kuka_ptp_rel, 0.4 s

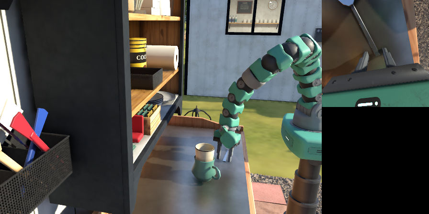R joints -16 11 -27 31 -86 -15 73, 433 224 14, 5 16 -99, -95 31 0, 40. Torso joints 407. Camera 461 1366 613, 22 -93 -31, -97 -23 0

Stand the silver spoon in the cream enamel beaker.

PTP_REL {A1 0.05, A2 0.02, A3 -0.07, A4 -0.06, A5 -0.17, A6 -0.04, A7 0.37}
GRIP(0.2)
